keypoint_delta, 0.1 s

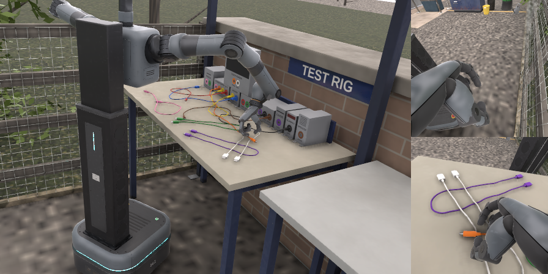R 263 705 1616, 31 88 -35, -94 22 -26, 13, tips 17 26 107, 26 67 109, 6 44 75, -13 40 66. L -585 576 2172, -37 88 29, 36 -15 92, 18, tips 17 -22 108, 26 -71 109, 6 -44 74, -13 -41 66. Base. Camera 1568, 3 41 91, 100 -7 0

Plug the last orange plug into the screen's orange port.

R501503495504499502495501499t500500500i500500500m500500500r500500500 L500500500501499504498501496t500500500i500500500m500500500r500500499 B500500500
